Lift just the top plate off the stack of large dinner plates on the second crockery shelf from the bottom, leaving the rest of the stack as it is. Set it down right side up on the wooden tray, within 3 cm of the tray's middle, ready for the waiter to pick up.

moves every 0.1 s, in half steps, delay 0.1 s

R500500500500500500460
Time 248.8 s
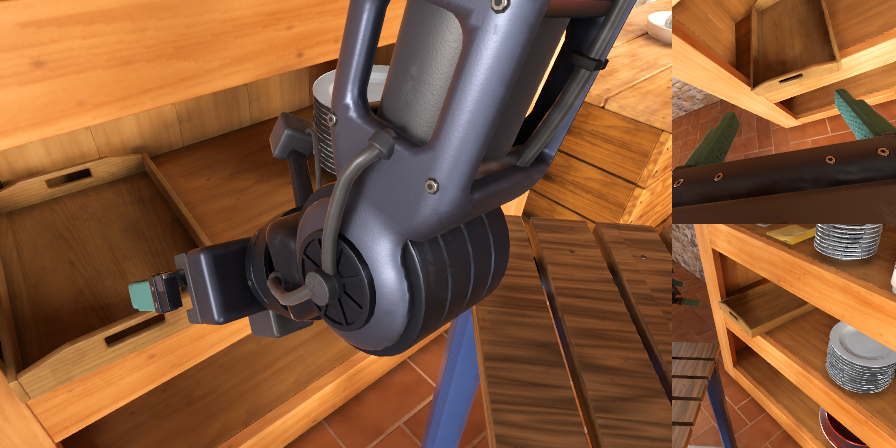C538 R474572325440560552576525560110e544416301

R502500504500502498460
R509502511498504496460
R518508529497508490500
R531514546495512484460
R545520567490518477460
R560524582484524473463
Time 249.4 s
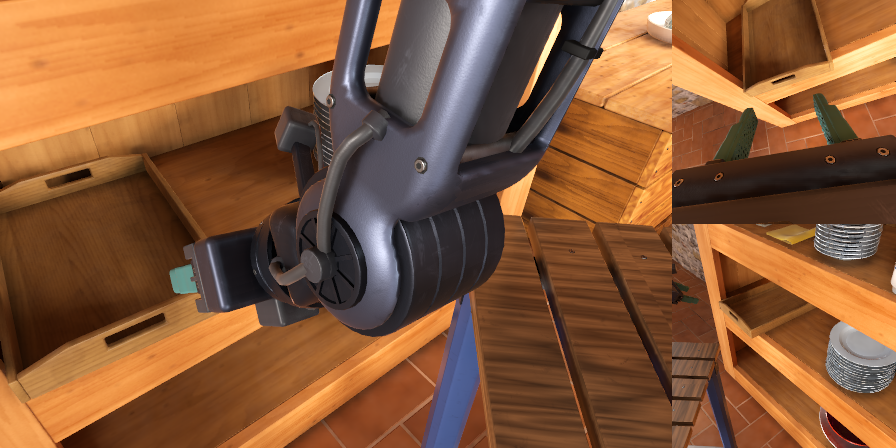C538 R477573329445564553579522557057e545415303

R569526596478528471500e521486539
R577530601474530472500
R579528603470530474500
R581528603468530476500
R579528601465532482500
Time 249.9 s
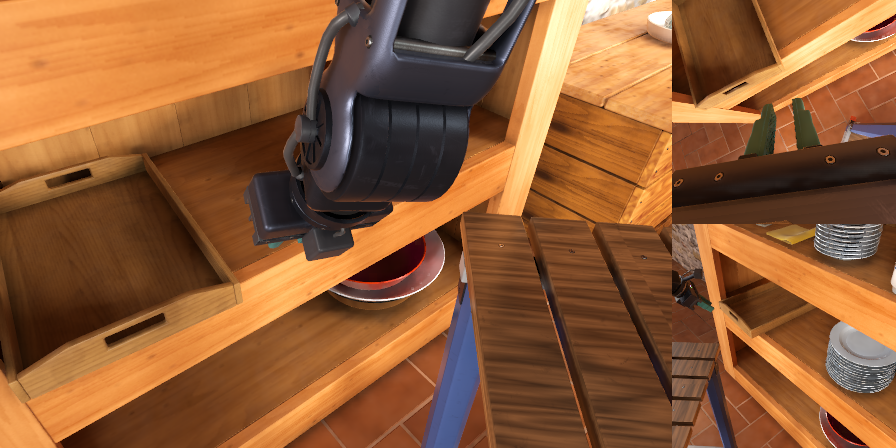C538 R492579351471582550593511535020e549412314

R579528599465532486500
R570524589467530492500e512500561
R559518574472524498500e512502555
R546516559478520501500e512502551
R542514553480518501500e518502563
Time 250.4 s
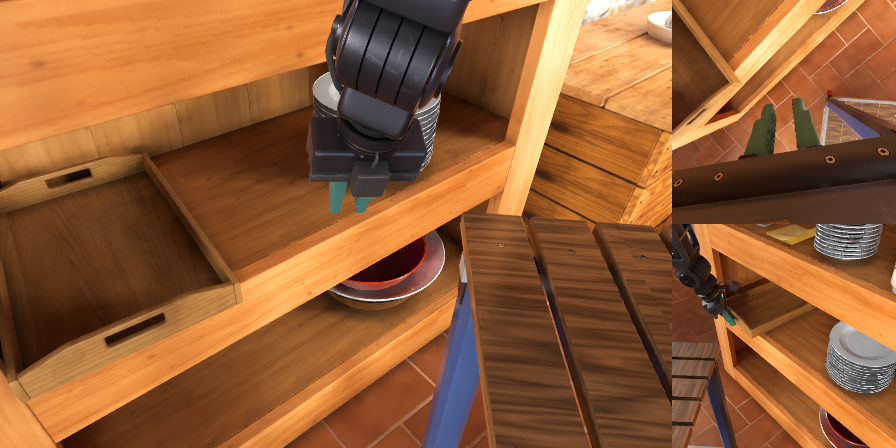C538 R506584368486593534599509514020e552412325

R537512550482518503500e525502576
R537510550482516505500e534500584
R535510546484516507500
R535510548484516507500
R533512546484516507500
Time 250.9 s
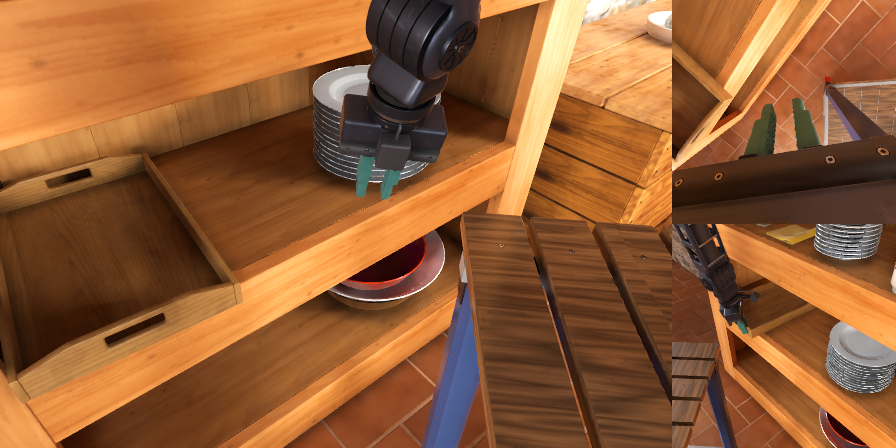C538 R514586379487596523599513501020e557412340

R536512552485516509500
R536510552485516511500e556508590
R536510554485518513500e562510588
R538510560485520515500e570512593
R543512571485524519500
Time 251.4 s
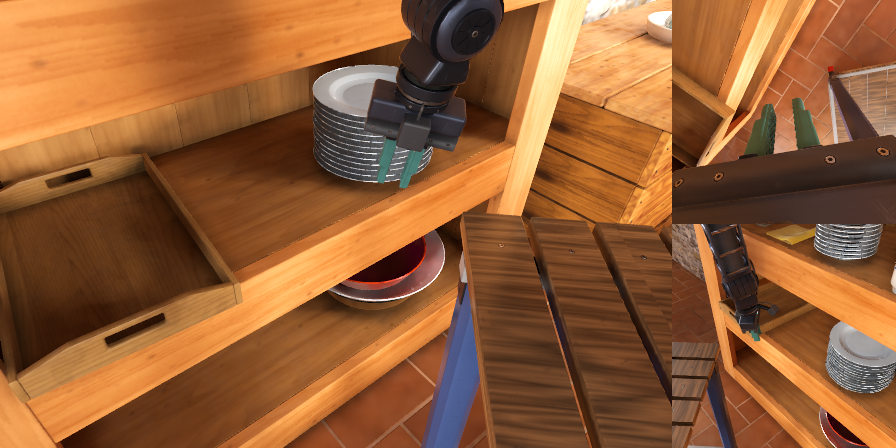C538 R521589390483597514597519487020e568413359

R548514583486526523500e587520598
R553514595488530529500e578522589
R555514604490532535500e563524574
R560514616495534538500e544526563
R556514618503532538500e526530554
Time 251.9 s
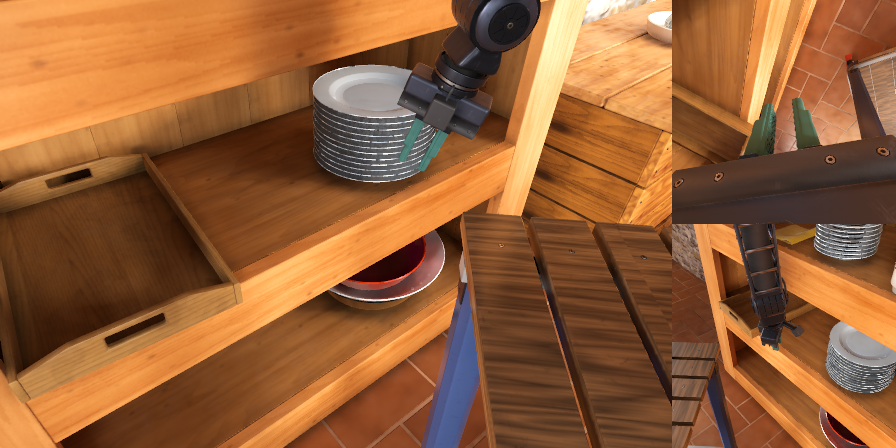C538 R532592410466593510586535464020e586419381

R554512623508532536500e511532549
R551510625514532533500e503536550
R547506629520532531500
R543506627526532528500
R534506620528530524500
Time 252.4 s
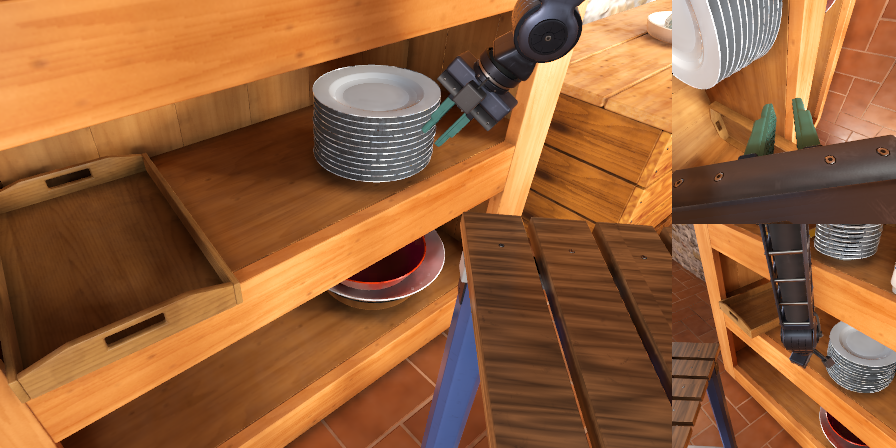C538 R542594433449582524566556450020e588425390

R527504608529526518500
R520502589527520512500
R513500569522516506500
R507500550516512503500
R502500532510508501500
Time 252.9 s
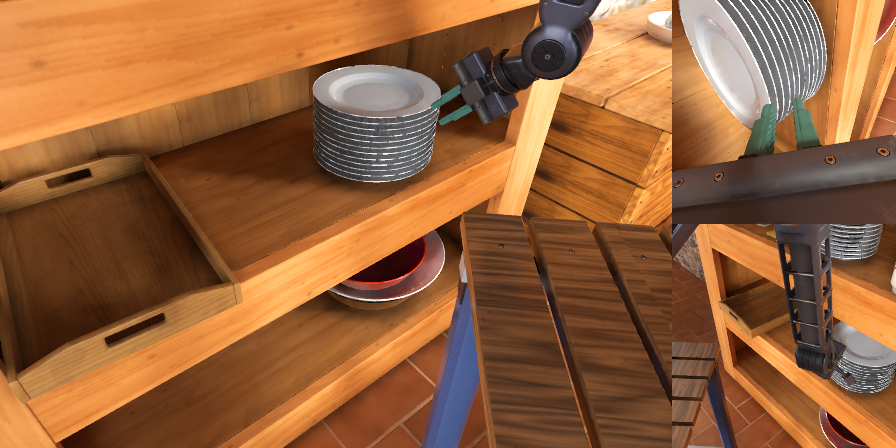C538 R548595456445568549549574453020e583434398

R501500516506504502500
hold
hold
hold
R492500505500502500500
R487502509
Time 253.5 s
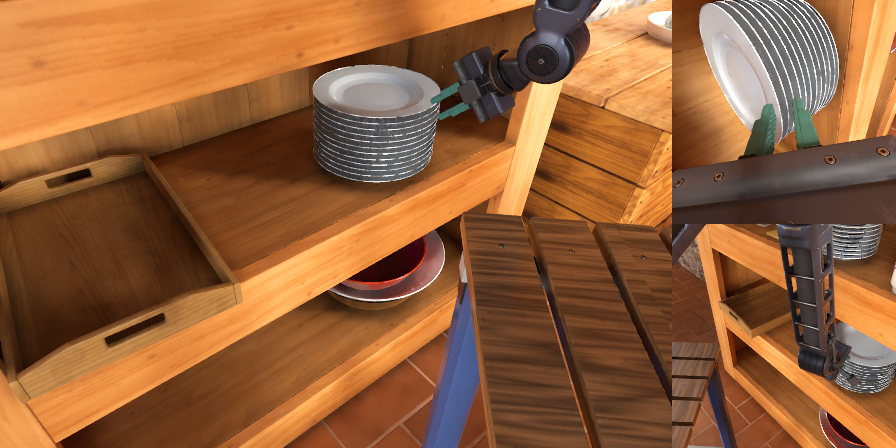C538 R549595459446565553547576454020e582435399

R479504515
R477504520
R477502522
R479500519
R485498515
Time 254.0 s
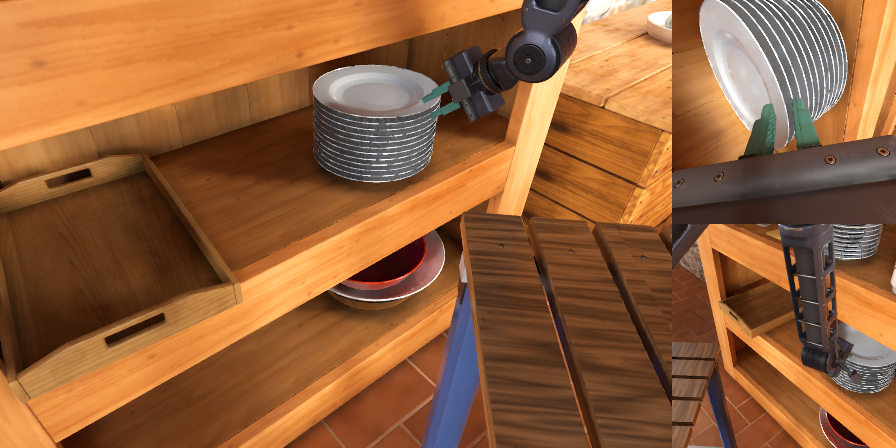C538 R544596463446566553546576454020e580436399

R489498511
R493496509
R492494507
R492490507502500502500
R494490504507500508500
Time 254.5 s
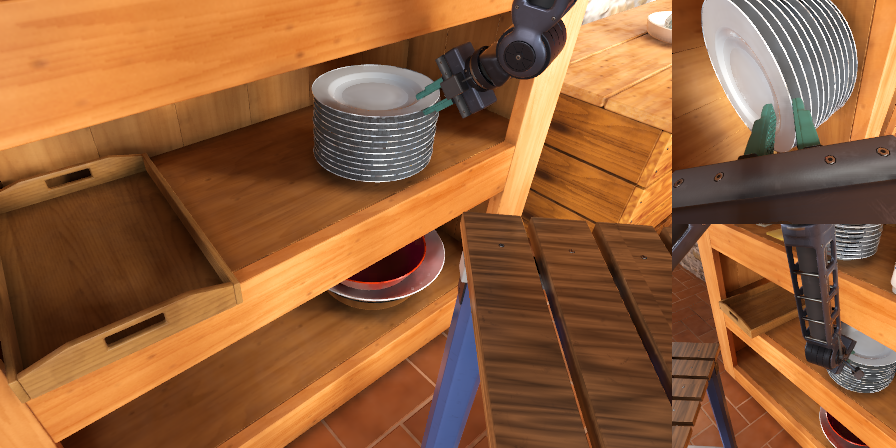C538 R542595465447566553547575454021e579436399

R494490504515500517500
R498494502524500524500
R498496500530500532500
R500496500534500534500
R498496502534500534500
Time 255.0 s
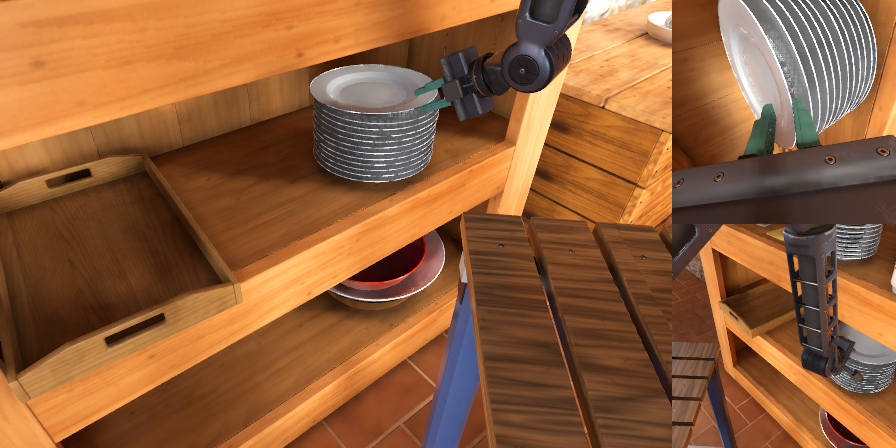C538 R541594465439552560537585463021e579441403

R496496506530500530500
R487500513522500523500
R481502521513500513500
R476504526
R474502526
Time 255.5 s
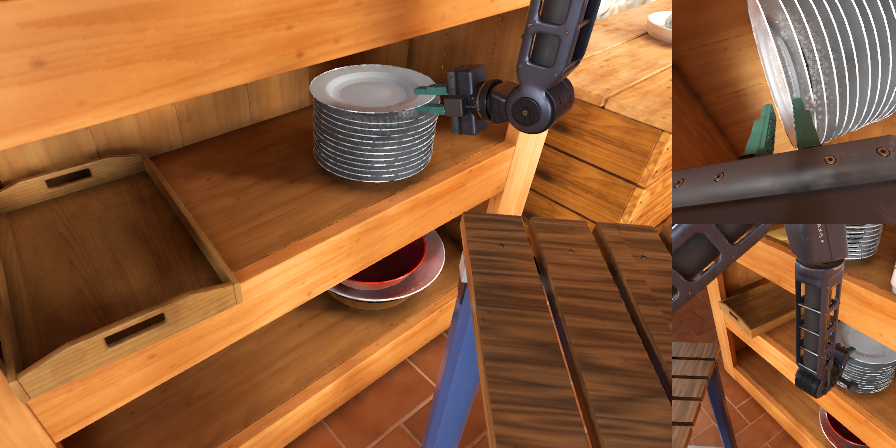C538 R540594467432528568519596480021e579453413

R474504524
R477506522
R485510515
R494512506
R506508496
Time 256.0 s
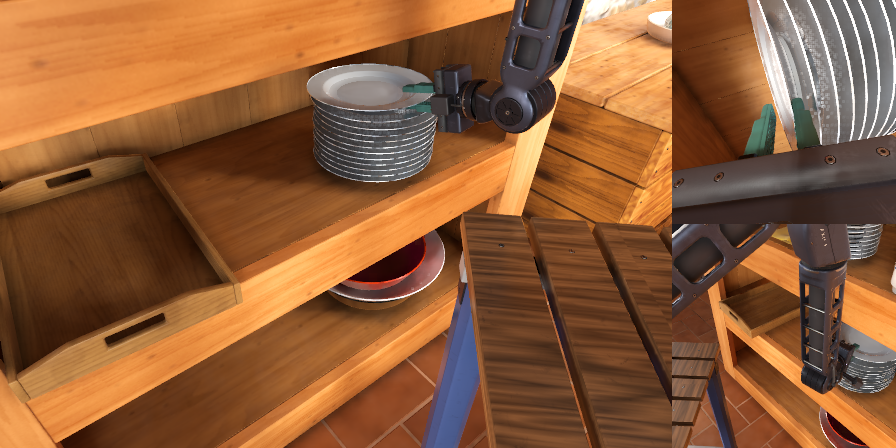C538 R535595472431527568519596481021e577455413

R513504487
R513502487
hold
hold
R504502496500500500480
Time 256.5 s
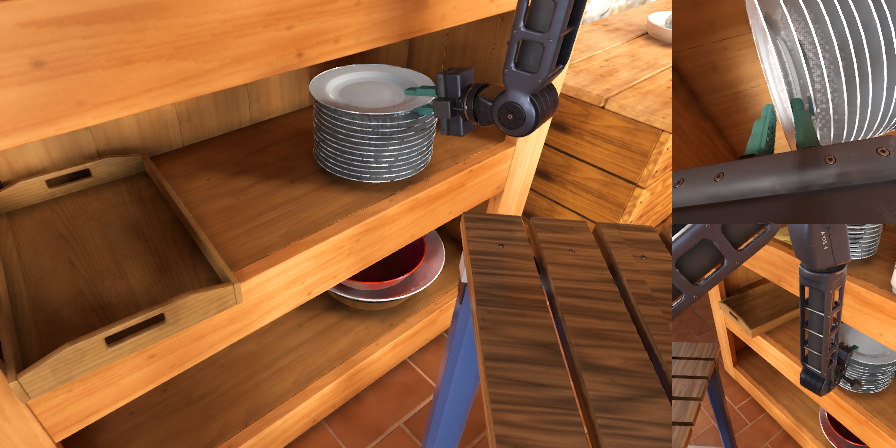C538 R536595470431526568519597482020e577456414

hold
hold
hold
hold
hold
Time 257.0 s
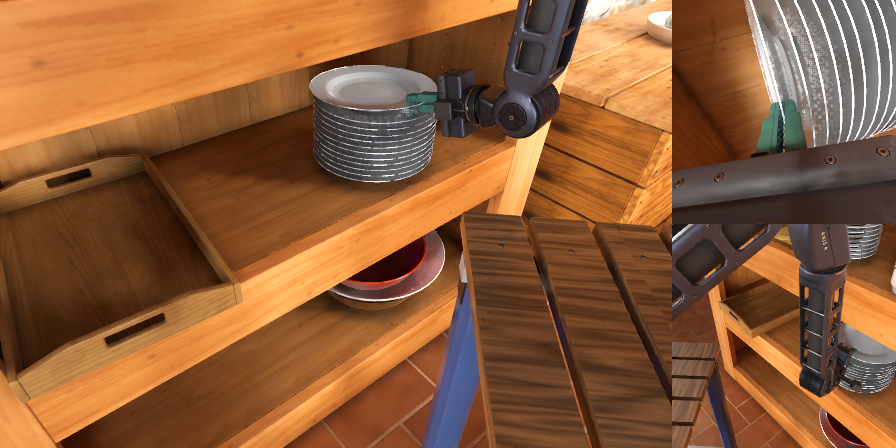C538 R537596470431527568519596481004e577456414

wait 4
R502496500
hold
hold
R502486500502502504500
R502476498
R502456498504500506500
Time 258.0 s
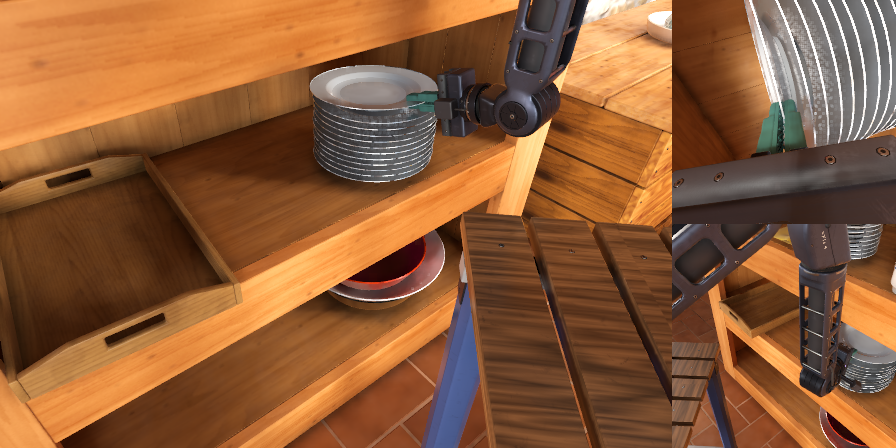C538 R537596470432527568519596481004e577455414

R502446496507498508500
R506442496509500507500
R506450494509500507500
R504468494
hold
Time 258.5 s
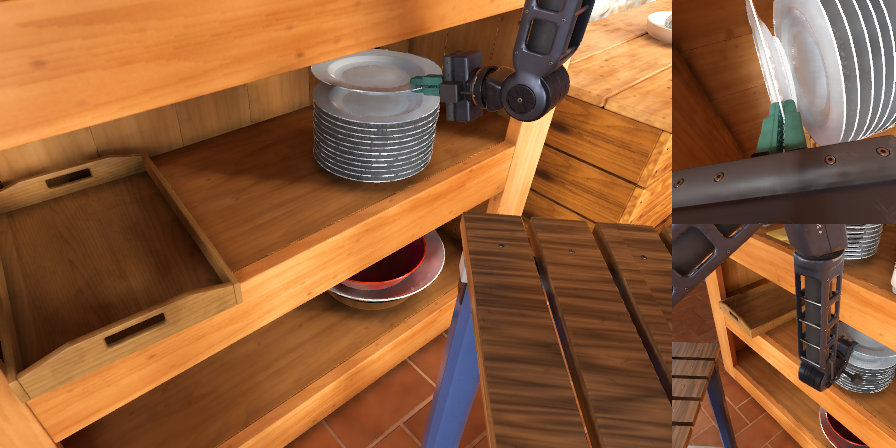C538 R538586469431524568517597483004e580447409

hold
R500496500
R500496500504500504500
hold
R500496500504500506500
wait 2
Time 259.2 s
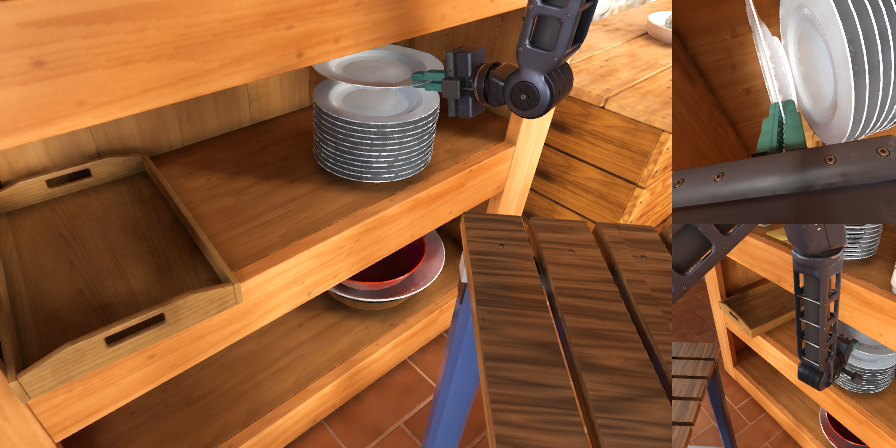C538 R538585469431523568516597483004e580447409

R500496500504500504500
hold
R496496498
R489496493
R477496484
R462496473504498504500
R443496460504496504500
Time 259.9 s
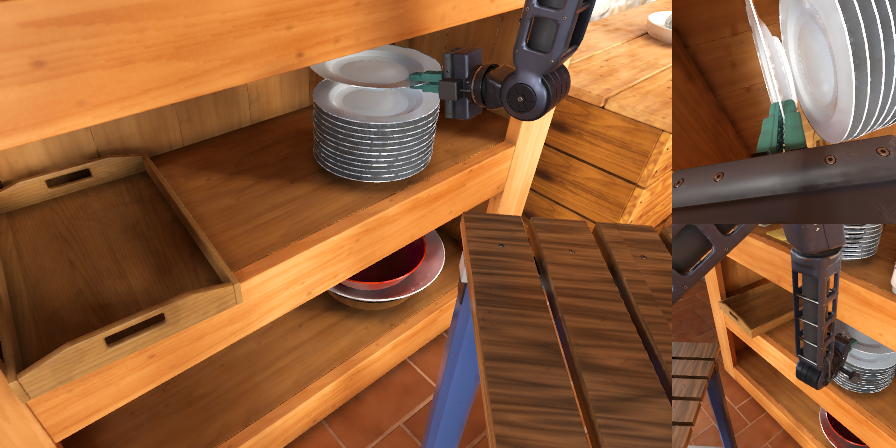C538 R536585467431523568516597484004e580447409

R426496447504494504500
R409496434502492502500
R397498427502490502500
R386500422502490502500
R384502422502490504500
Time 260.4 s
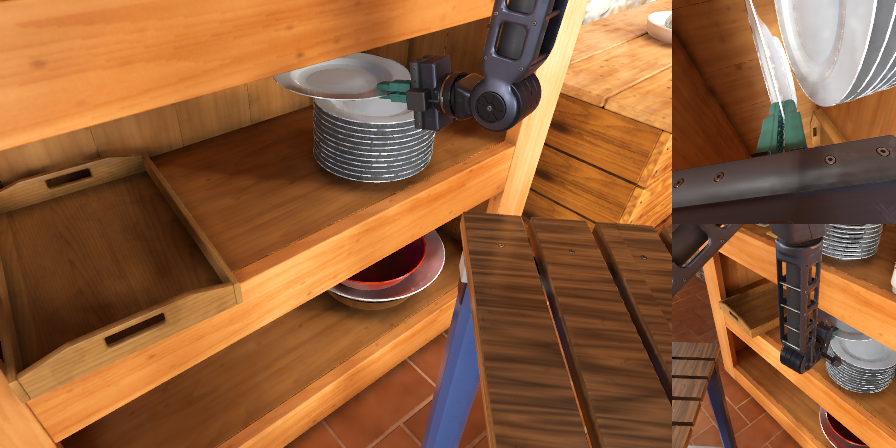C538 R516585453427523565517597484004e568447403

R380502420502490502500
R382504420502490502500
R380506420502490502500
R380508422502490502500
R381510424500490502500
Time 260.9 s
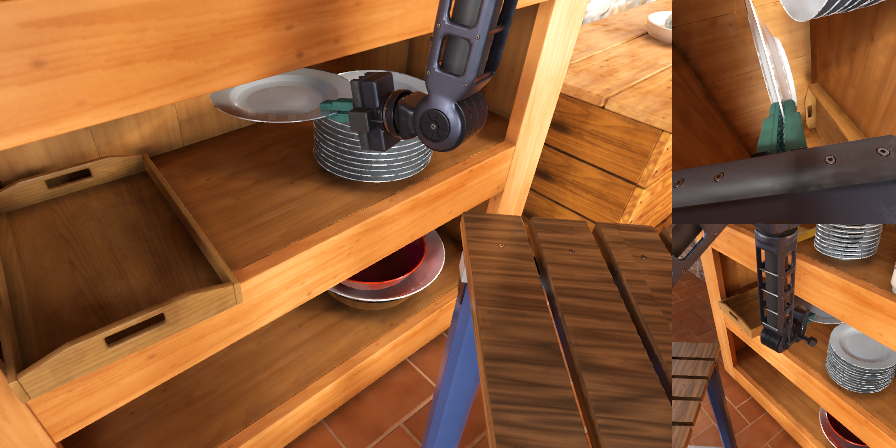C538 R491587436424525560520597485004e554448395

R381510426500490500500
R381514426500490500500
R381516426500490500500
R379520426500488500500
R381522426500488498500
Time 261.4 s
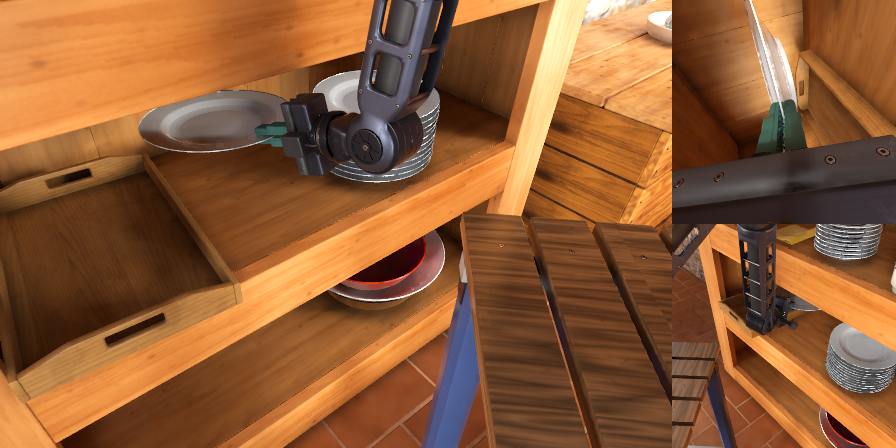C538 R469590422421528554523596484004e544451388

R381524428500488498500
R381528428498488498500
R383534430498488496500
R385538432498488494500
R391540433498488494500e448540469
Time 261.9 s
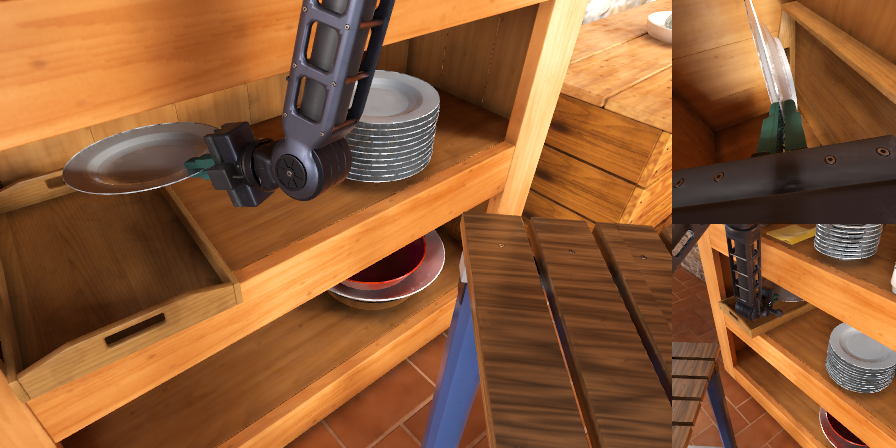C538 R443597407418534546530594483004e531457380

R404542438498488494500e454542477
R420540449498488496500
R437538460498490496500
R452530471500492498500
R469522480500496498500
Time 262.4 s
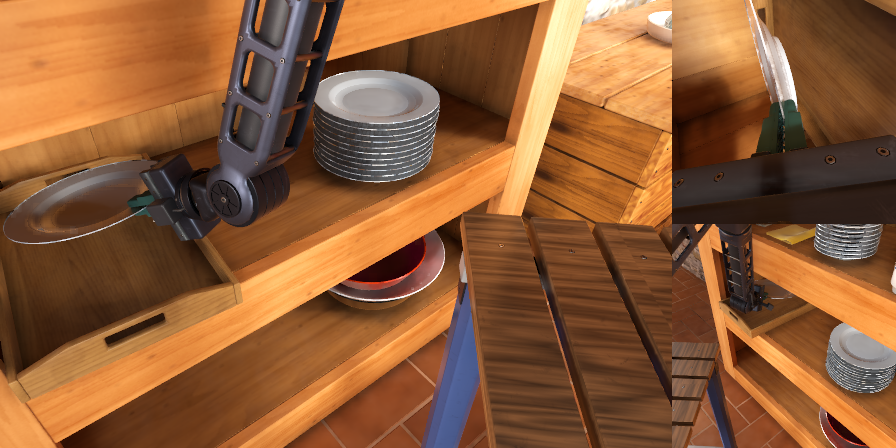C538 R425607396417542538538591483004e521465374

R481512489
hold
hold
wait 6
R498512500
R498530500
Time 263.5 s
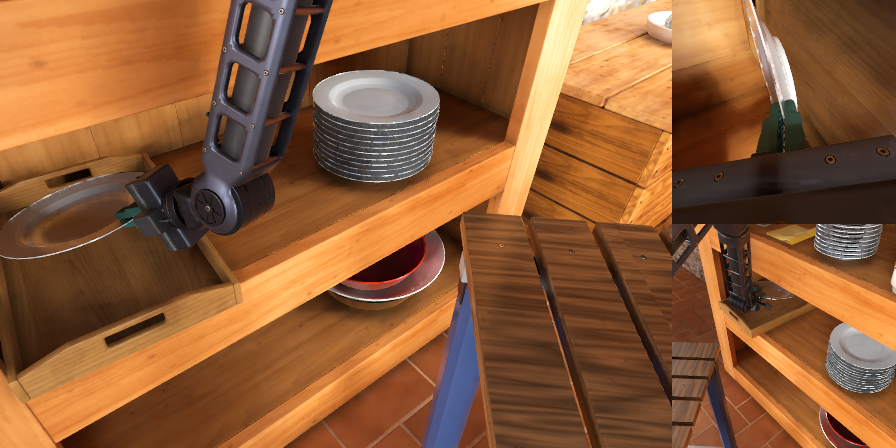C538 R422609394418544536540590483004e519468373

R498548500500500504500
R500552500
R500546502
R500536502
R500522500
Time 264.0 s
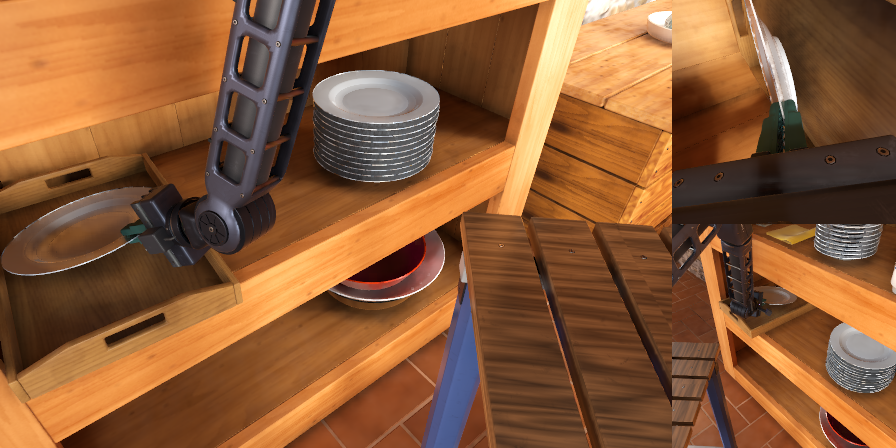C538 R421619394418544536540590482004e515476374

R500518500500500500540e499518508
R500508500500500500540
R500504500500500500540
R500504500500500500540
R500500498500500500540
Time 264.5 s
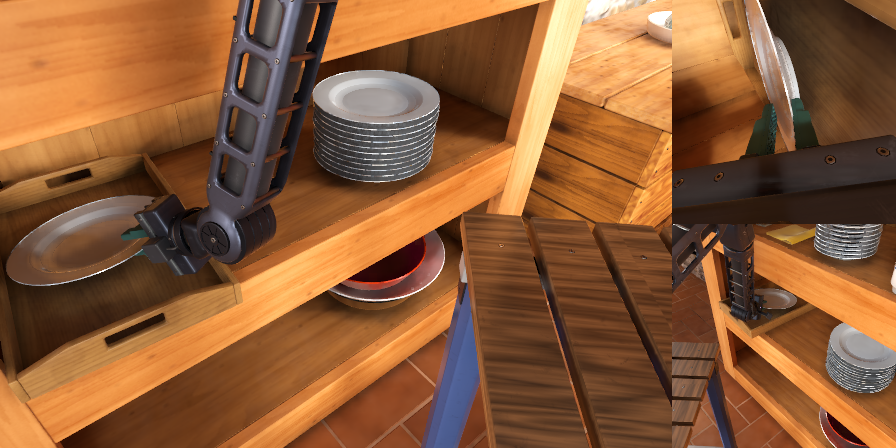C538 R421622394418544536540590482030e515479375

R502498500500500500540
R502498500500500500532
hold
hold
hold
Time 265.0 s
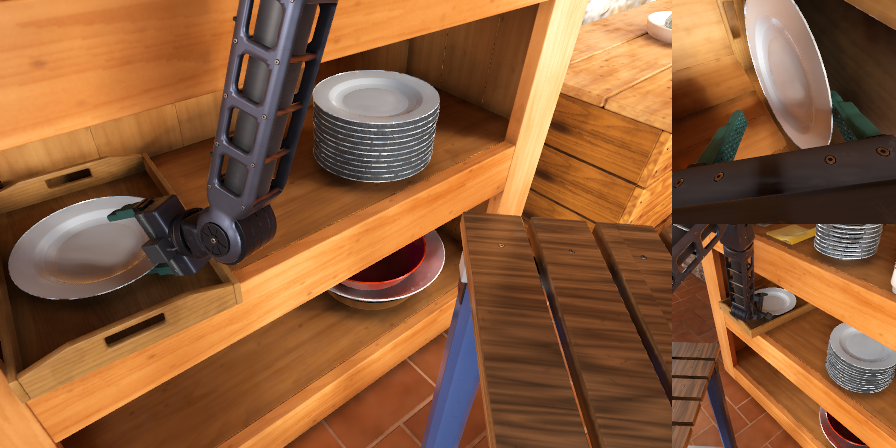C538 R421622394418544536540590482091e515479375

hold
hold
R500502498
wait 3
R506498498
R512494495
R525486490
R535478486
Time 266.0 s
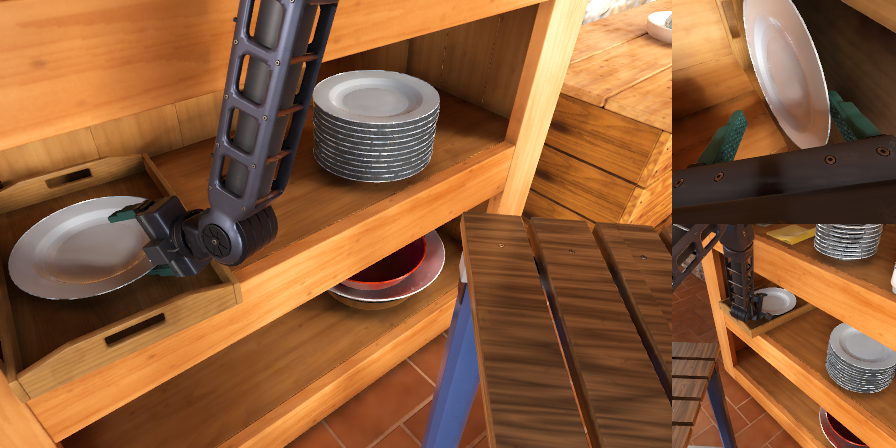C538 R423622393418544536540590482091e515478375

R547464481500500498500
R555450476498500494500
R560434474495500488500
R562424472493500484500
R556426474493500484500e551398477
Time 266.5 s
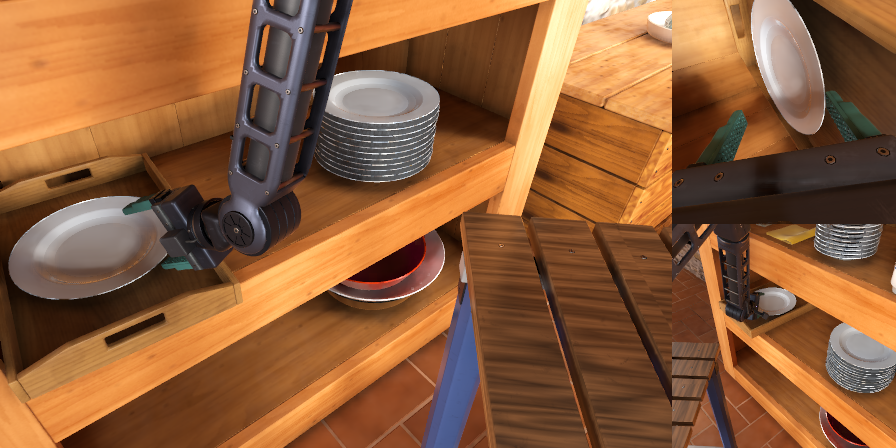C538 R432614389419547536543588481091e519468373

R549434479493500486500
R535452486495500490500
R523468488497500492500
R512484493
hold
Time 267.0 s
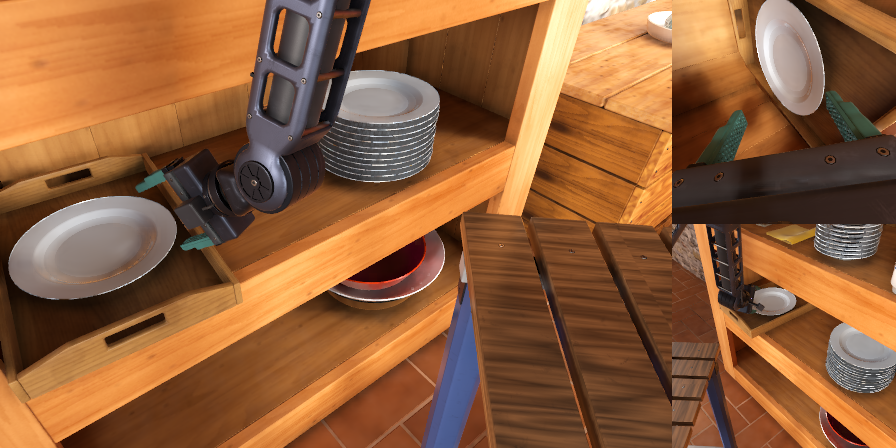C538 R441602385424555534550583478091e528451369

hold
hold
hold
hold
hold
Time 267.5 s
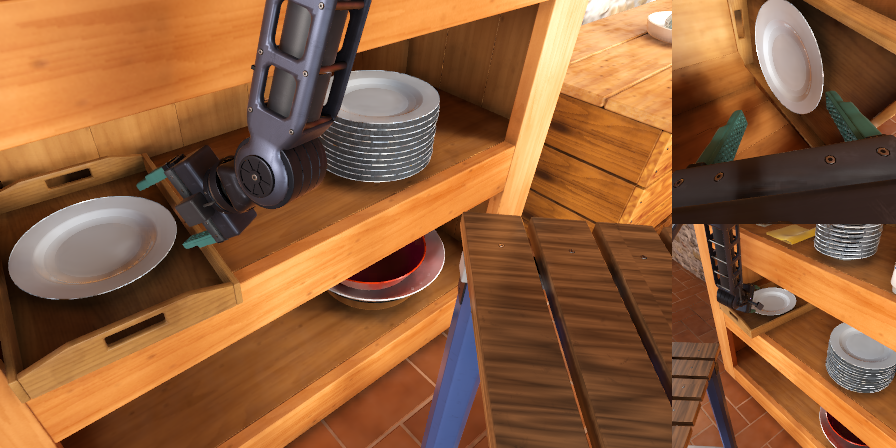C538 R442601385424556534551583477091e528450368

hold
hold
hold
hold
hold
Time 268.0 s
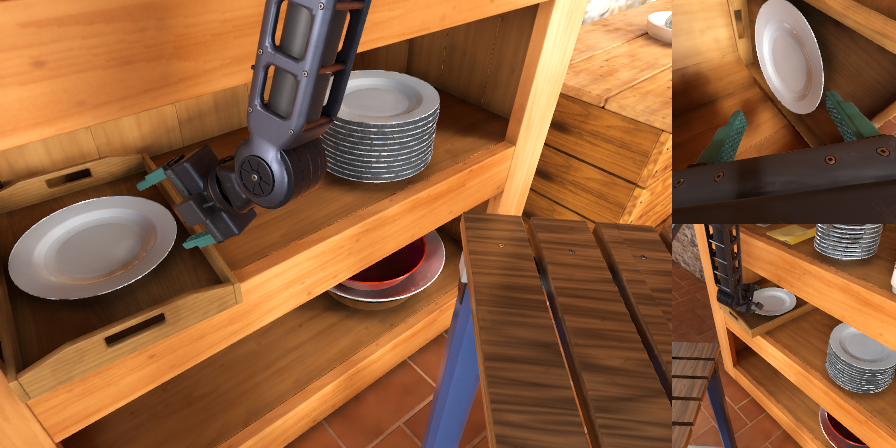C538 R442601385424556534551583477091e528450368

hold
hold
hold
hold
hold
